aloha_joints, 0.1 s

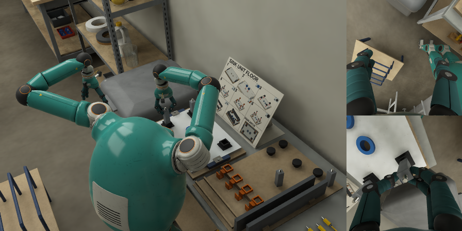R joints 117 13 -84 75 -74 82 141, 397 152 992, 1 -1 -100, -56 83 -1, 17, tips 0 -17 145, 12 19 147, -12 13 145. L joints 101 135 -78 131 -66 93 -71, 221 454 1076, 0 0 -100, 0 -100 0, 126, tips 0 75 145, 12 -74 147, -12 -74 147. Torso joints 471. Base. Camera -737 -761 2158, 61 47 -64, 54 -83 -9
[1.760, 2.359, -1.364, 2.294, -1.151, 1.632, -1.236, 1.00, 0.000, 0.075, 0.145, 0.012, -0.074, 0.147, -0.012, -0.074, 0.147, 2.049, 0.226, -1.463, 1.316, -1.297, 1.435, 2.457, 0.13, 0.000, -0.017, 0.145, 0.012, 0.019, 0.147, -0.012, 0.013, 0.145, 0.471, 0.000, 0.000, 0.000]

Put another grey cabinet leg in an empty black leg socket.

[1.760, 2.358, -1.364, 2.294, -1.151, 1.632, -1.236, 1.00, 0.000, 0.075, 0.145, 0.012, -0.074, 0.147, -0.012, -0.074, 0.147, 2.040, 0.222, -1.470, 1.318, -1.305, 1.426, 2.459, 0.01, 0.000, -0.005, 0.141, 0.012, 0.003, 0.141, -0.012, 0.009, 0.145, 0.471, 0.000, 0.000, 0.000]
